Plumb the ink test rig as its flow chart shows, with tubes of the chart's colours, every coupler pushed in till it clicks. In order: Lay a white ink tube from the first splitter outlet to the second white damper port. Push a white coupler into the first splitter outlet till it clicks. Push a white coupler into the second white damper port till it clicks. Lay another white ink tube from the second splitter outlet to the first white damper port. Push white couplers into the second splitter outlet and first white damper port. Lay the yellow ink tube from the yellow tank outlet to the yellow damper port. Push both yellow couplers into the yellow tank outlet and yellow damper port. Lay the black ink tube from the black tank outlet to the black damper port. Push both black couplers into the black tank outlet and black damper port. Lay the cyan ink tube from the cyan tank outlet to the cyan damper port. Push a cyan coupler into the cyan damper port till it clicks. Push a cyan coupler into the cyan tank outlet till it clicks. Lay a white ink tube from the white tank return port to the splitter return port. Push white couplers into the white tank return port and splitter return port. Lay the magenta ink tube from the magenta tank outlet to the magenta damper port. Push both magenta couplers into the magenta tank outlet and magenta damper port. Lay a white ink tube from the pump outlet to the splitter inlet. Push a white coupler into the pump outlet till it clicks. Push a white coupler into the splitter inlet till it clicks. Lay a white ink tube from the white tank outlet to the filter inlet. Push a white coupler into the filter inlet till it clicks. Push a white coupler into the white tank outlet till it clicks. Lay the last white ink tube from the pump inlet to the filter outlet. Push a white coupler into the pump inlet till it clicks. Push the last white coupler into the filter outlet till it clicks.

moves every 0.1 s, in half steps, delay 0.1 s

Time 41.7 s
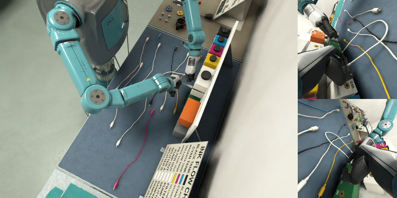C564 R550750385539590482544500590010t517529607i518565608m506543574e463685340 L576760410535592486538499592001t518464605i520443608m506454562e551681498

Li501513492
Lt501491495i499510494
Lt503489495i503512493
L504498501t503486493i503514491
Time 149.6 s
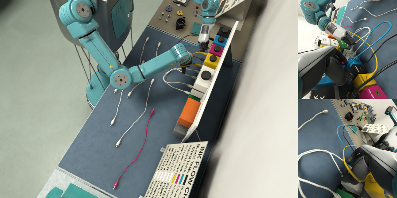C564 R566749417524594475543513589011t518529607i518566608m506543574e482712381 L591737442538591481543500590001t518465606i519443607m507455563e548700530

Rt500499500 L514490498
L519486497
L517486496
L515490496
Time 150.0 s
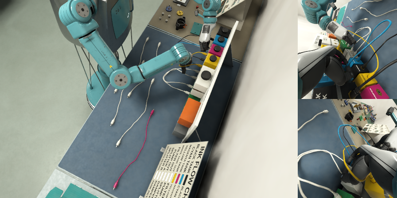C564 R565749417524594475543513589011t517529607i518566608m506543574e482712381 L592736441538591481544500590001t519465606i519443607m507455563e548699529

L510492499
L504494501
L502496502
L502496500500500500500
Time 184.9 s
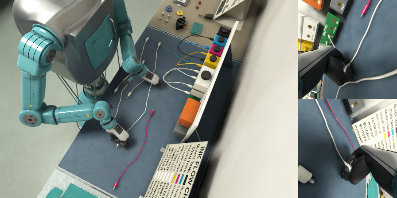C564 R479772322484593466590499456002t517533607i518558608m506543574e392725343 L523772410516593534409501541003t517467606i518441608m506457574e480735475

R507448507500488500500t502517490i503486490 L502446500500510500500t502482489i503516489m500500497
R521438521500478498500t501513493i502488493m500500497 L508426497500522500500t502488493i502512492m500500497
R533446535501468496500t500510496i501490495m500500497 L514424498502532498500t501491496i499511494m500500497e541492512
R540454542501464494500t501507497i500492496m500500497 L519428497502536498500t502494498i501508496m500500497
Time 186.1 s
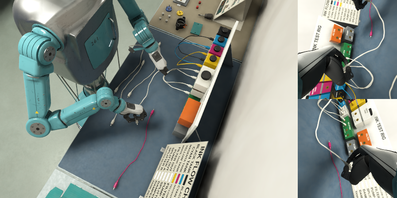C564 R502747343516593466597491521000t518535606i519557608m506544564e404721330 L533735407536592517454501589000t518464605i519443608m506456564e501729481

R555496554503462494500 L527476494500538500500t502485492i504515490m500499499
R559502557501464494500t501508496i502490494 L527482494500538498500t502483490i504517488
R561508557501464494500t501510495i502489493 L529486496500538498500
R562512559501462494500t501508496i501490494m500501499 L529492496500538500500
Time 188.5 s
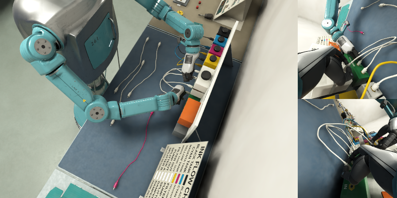C564 R559760379546589498543480588001t518535606i519557608m506545562e460712343 L567737396539590482543500590001t518465606i519443608m506455562e526710484

R504500499 L504502499500500502500
R510500497 L508504497501500504500
R510500497 L509504495
R507500497 L505502497
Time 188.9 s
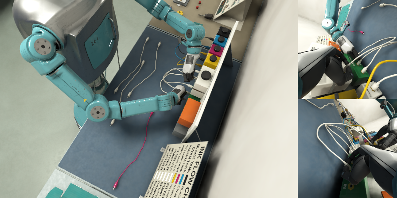C564 R560760378546589498543480588001t518535606i519557608m506545562e460712344 L568737396537591482543500590002t518465606i519443608m506455563e526709483

R507500497 L505500497
R507500497 L507500497
R505500497
Rt500508497i501491494 Lt500492496i501509494
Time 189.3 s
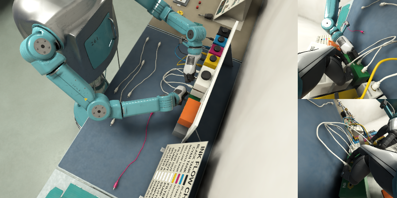C564 R561760378546589498543480588001t519535606i519557608m506545562e462711344 L569737395537591482543500590002t518465606i519443607m506455563e526709481

Rt501510495i502489492 Lt501490495i502511493
Rt501512494i503487491 Lt501488494i502512492
Rt501514493i503486490
Rt501516492i504484489
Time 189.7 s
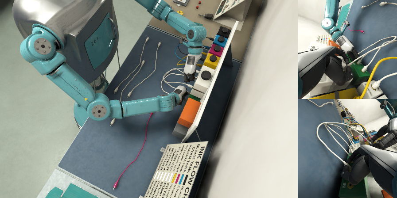C564 R561760378546589498543480588001t519535606i519557607m506545562e462711344 L569737396537591482543500590001t519465606i522444607m506455563e526709482

Rt501517490i504483487 Lt501486493i500513491
Rt501517491 Lt501484492i501515490
Lt502482491i502516488
hold
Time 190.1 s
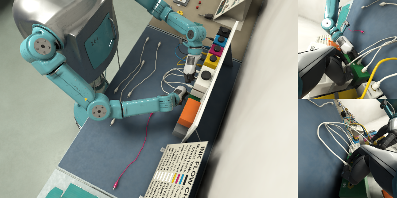C564 R561760378546589498543480588001t518536606i519557608m506545562e462711344 L569738395537591482543500590001t518465606i519444607m506455563e526709481

Lt502483491
hold
hold
hold
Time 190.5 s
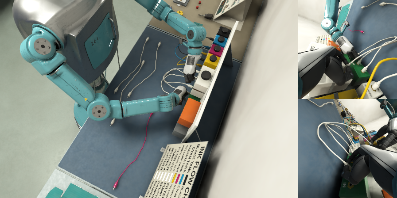C564 R561760378546589498543480588000t518536606i519557608m506545562e462711344 L569738395537591482543500590000t518464606i519443607m506455563e526709481

hold
L500498502
R502498498 L497498504
L498498502503500507500
L496500497505500511500
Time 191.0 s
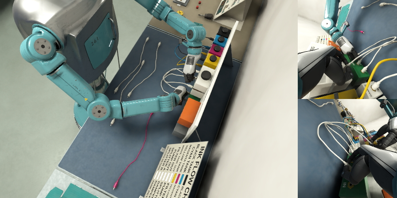C564 R561760378546589498543480588000t518536606i519557608m506545562e462711344 L568737396537591483543500590000t518464606i519443607m506455563e526709482

L497500495503500508500t501487494i503514490
L498502500t501491496i502511492m500500499
Lt501494498i502508494
hold
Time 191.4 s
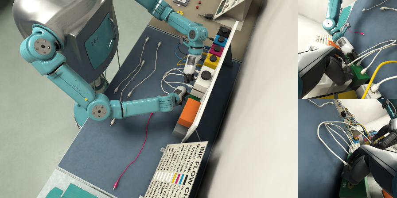C564 R561760378546589498543480588001t518536606i519557608m506545562e462711345 L568737395532593484543500590000t517465606i524444607m506455562e527708480

hold
hold
hold
hold
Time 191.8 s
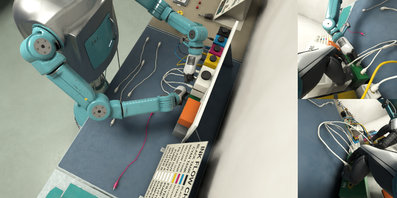C564 R561760378546589498543480588001t518536606i519557608m506545562e462711345 L568738395532593484543500590001t518465606i520443607m506455562e527708480

L501500504500492500500
L503500507500486502500
L501500506500488502500
hold
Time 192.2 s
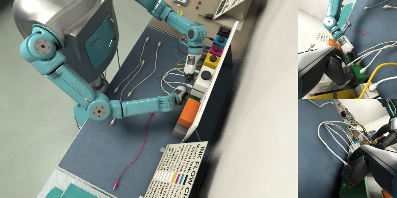C564 R561760378546589498543480588001t518536606i519557608m506545562e462711345 L568738396532594486538501593001t518465606i520443607m506455562e526708481

hold
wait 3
L501498496
L499498494
L501500494
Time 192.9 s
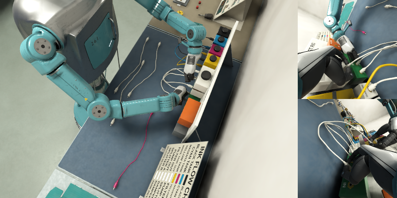C564 R561760378546589498543480588001t518536606i519557608m506545562e462711345 L568737396533594486537501593001t518465606i520443607m506455562e526709481

L505500497
Ri504482486 L507500497
L507500497
hold
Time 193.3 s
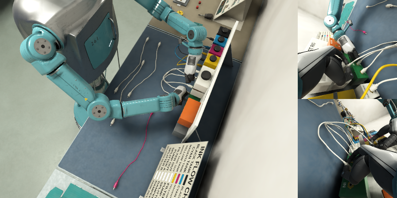C564 R561760378546589498543480588001t518536606i519557608m506545562e462711345 L568737395532594486537501593001t518465606i520443607m506455562e527708480

Lt502491496i501510494m500500501
Lt502489494i501511492
Lt502487493i502513491
Lt502485493i501515490
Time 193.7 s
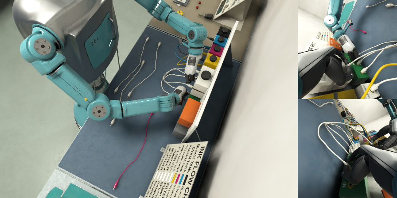C564 R561760378546589498543480588001t518536606i519557608m506545562e462711345 L569737395533594486537501593001t519465606i521444607m506455562e527708480

Lt502487494i500513491
Lt502486493i503515490
Lt502484492i503516488
Lt502483491i504517487
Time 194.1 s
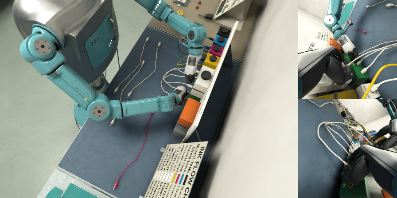C564 R561760378546589498543480588000t518536606i519557608m506545562e462711345 L568737395532594486537501593001t519465606i519443607m506455563e527708480

hold
hold
Lt502484492
hold
R505496495 L508496501
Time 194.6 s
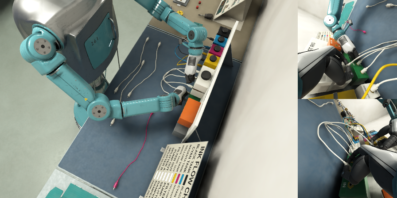C564 R561760378546589498543480588001t518536606i519557608m506545562e462711345 L569737395532594486537501593000t519464605i519443607m506455563e527708480

R509492491 L512494500
R514488486 L518490499
R517484482 L525486497
R517484480t501516492 L525488497
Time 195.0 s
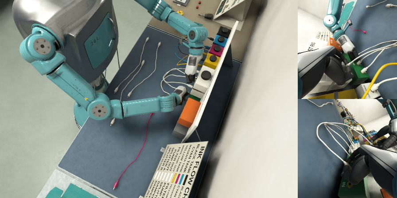C564 R561760377545589498542480588001t519536606i519557608m506545562e463710345 L569737395532594487537500593000t519464605i519443607m506455563e527707479

R517488482
R512492488t500518489i503482488 L514492500t499484490i503517488
R505494495 L508492501
R501494496 L506492503498498500500
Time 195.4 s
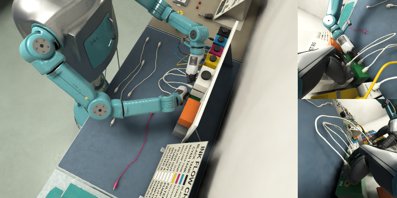C564 R562758377545589498542480589001t520536606i519557608m506545562e463710345 L570736395532594487538500593000t521463605i519442608m506455563e528707479

L506494501
hold
hold
hold
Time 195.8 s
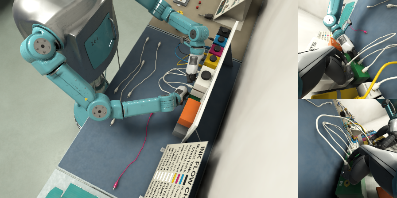C564 R562758377546589498543480588001t520536606i519557608m506545562e463710344 L570736395532594486537501593000t520463605i519442608m506455563e528707479

hold
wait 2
R505498497t500512493i502487492 L504498499t500489494i502512493
R502500498t500503499i500497499 L502500500498500498500t500497499i500503499
R496502501497502493500t500499500i500501500 L496500501495504491500t500501500i499499500
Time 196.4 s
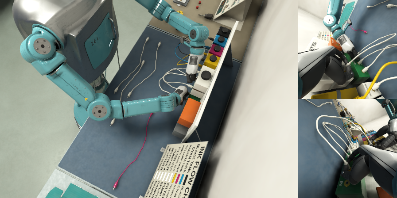C564 R562758377545589498543480588001t520536606i519557608m506545562e463710344 L570736395532594486537501593000t520464605i521442608m506455563e527707479

R487502504495502489500t500499500 L485502504492508483500t500501500i496498500
R483504508493502489500t500498500i501502500 L479502507493510477500t500502500i499498500
R480504511495502489500t500497501i500502500 L479502507493510479500t500502500i499498499
R487500508497502492500t500496500i500503499 L487500504494506487500t500503501i499497499
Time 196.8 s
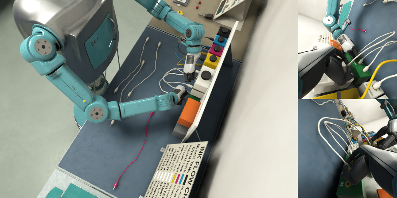C564 R560759378551586495543480588004t520534606i519559609m506545562e459713342 L568736396541589481541500591003t520466606i520440609m506455563e525710484

Ri499504500m500499503 L496500501t499502500m500501504
Rt499500499i499503499m500498507 Li499498500m500502507
Rt498501500i499501500m500498507 Lt498501500m500502507
Rm500499507 Lm500500506
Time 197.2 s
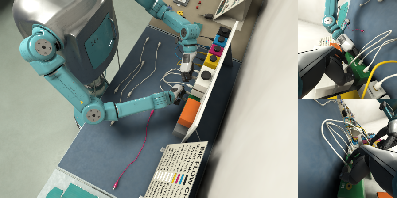C564 R559759378554584493543480588009t519530606i518563608m506544566e456714342 L566736396546586477544501590007t519468606i519437608m506456566e524712487

Rt499500500m500500505 Li499500500m500500505
hold
Rm500500502 Lm500500502
Rt500502500i500497499 Lt499497500i500503500
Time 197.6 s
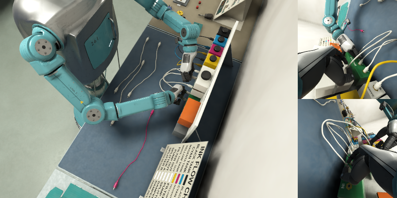C564 R559759379554584493543480588007t518531606i518563608m506543573e456714342 L566736396546586477544501590007t518469606i518437608m506457573e524712487

Rt500505500i501494499 L500500500t500495500i501505500
Ri501495500 L502502500
Ri501495500 Lt500497500i500505500
Ri500495500 Li500505500
Rt500498500i500495500 Lt500502500i501505500
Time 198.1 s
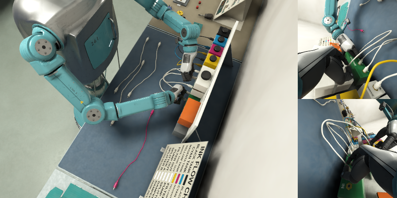C564 R559758379554584493543480588000t518535606i519558608m506543574e456714342 L567736396546586477544501590000t518465606i518442608m506457574e524712487

Ri500499500 Li500501500
Rt500506496i501494496m500501499 Lt501495497i501506496m500500499
Rt502514492i503488491m500500497 Lt501487492i502512491m500500497
Rt502518489i504485488m500500497 Lt502482489i504516488
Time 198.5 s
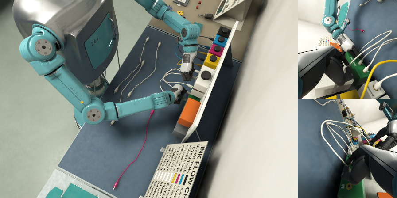C564 R559758379554584493543480588000t518534606i519554608m507543574e456714342 L567736396546586477544501590000t518465606i519445608m506457574e524712487

Rt502517490m500500497 Lm500500497
R500496500t502515492i503486491m500500497 L500496500t502485492i502514491m500500497
R502494498t501511495i502489494m500500497 L502490498t501489495i502511494m500500497
R507496495t501508496i502491495m500500497 L508492497t501492496i502509495m500500497
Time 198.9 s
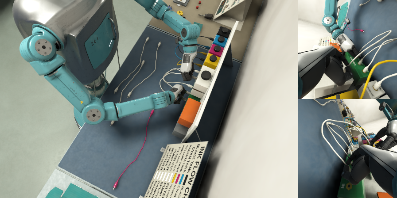C564 R558758379554584493543480588000t518536606i519555608m507543570e456714342 L567736396546586477544500590000t518464606i519446607m506457570e524712487

R511498492m500500497 L515496496t501490495i502511494m500500497
R516500488t500510495i501490494m500500497 L517498494t501488493i502512492m500500497
R518498486t500513493i501488492m500500497 L519498493t501486492i501514491m500500497
Rt500515492i502486491 Lt501484491i502515490
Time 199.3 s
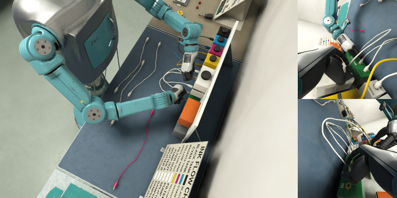C564 R559758379553584494542480588000t519536606i519554608m507543566e457714342 L567735396545586477544500590000t519464605i520446608m506457566e524711486

Rt501517490i504485490m500501498 Lt501482490i503517488m500499498
Rt501518489i504483489
Rt501519488i504482488m500501499 Lt502482489m500499499
hold
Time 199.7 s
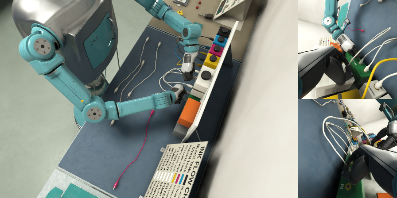C564 R559758379553584494542480589000t519536606i519554607m507544563e458713342 L567735396545586477544500590000t519463605i519446608m506456563e525711485

hold
R520498477 L523500495
R522498473 L527500492
R527496469 L534498491
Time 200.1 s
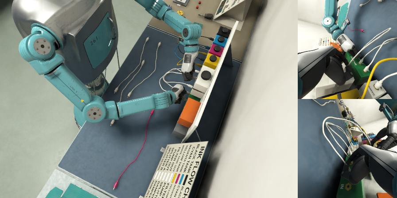C564 R559758379553584494542480589000t519536606i519554607m507545563e458713343 L568736396545586477544500590000t519463605i519446608m506455563e525711485

R529498466 L538498491
R529500468 L540498491
R531500464 L540500491
hold
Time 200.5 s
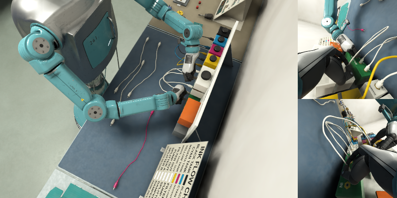C564 R560758378553585495541480589000t519536606i519554607m507545563e459713343 L569736395545586477545501589000t519463605i520446607m506455563e525710484

R529500466 L537500493
R520498477 L525498497
R510498485 L514496500
R508498487 L510496499
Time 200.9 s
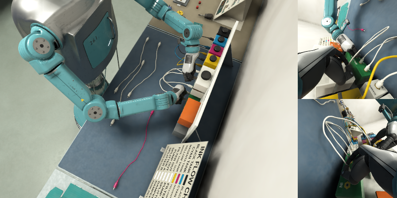C564 R560758378553584494541480589000t519536606i519554607m507545563e459713343 L569736395545586477545501589000t519463605i520446607m506455563e525710484

hold
hold
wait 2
R507500491 L508498499
R503500494 L504500499
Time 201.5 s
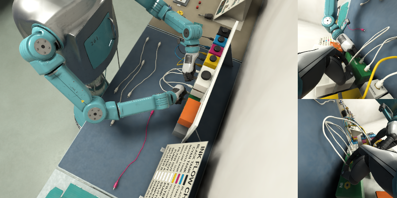C564 R560758378554584494542480589000t519536606i519554608m507545563e458713342 L568736395545586477544500590000t519463605i519446607m506455563e525710485

R500500498 L500500500
R496500501 L498500502
L498500502
Lt501486492i503515490m500499499
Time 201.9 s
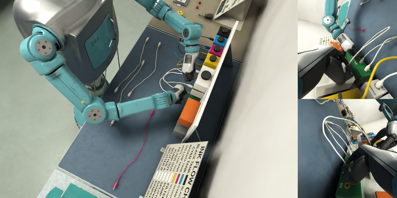C564 R560758378554584493542480588000t519536606i519554608m507545563e457714342 L568736395546586477544501590000t519463605i519446608m506455563e525711486

Rt502520487i505481486 L498500502t500490495i502511494
Lt501491496i502510495
Lt501492496i502509495
hold
hold
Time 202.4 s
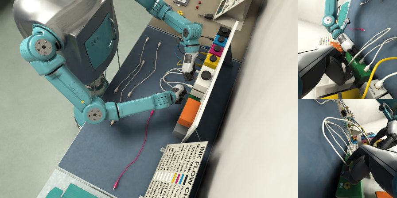C564 R560758378554584493543480588000t519536607i519554608m507545563e457714342 L568736396546586477544501590000t518463606i519446608m506454562e525711486

L498502502t501489495i501511494
Lt501487493i501513492m500500501
L498500502t502486492i502514491
Lt502484491i503516489
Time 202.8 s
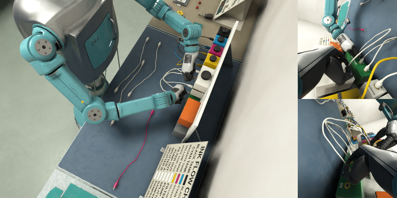C564 R560758378554584493543480588000t519536607i519554608m507545563e457714342 L568736396546586477544501590000t517463606i519446608m506454562e524711486

Lt503482489i504518487
Rt502518489i504483488m500500501 Lt503484491i504515489m500501501
R496502501t500509495i501494494m500498503 L498500502t501493496i501505495m500501505
R487496504t499498499i499506498m500499506 L489496505t501504500i500494499m500502508
R476484511t499492501i499511499m500499510 L476490511t501508502i499489500m500501509
R461466517502504500500t500490502i499511500 L461482519498496500500t501510503i499489500
